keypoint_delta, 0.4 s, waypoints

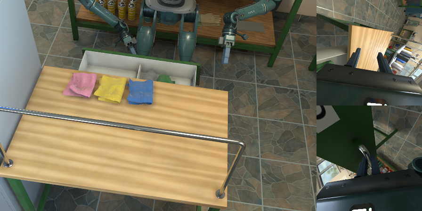R -18 1513 1505, 48 45 -75, 6 84 54, 12. L 411 1253 1254, -9 65 -75, -8 -76 -65, 49. Base. Camera 2210, 6 79 61, 100 -7 0

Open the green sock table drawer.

R501502518503514510501494498 L500500501 B500499501
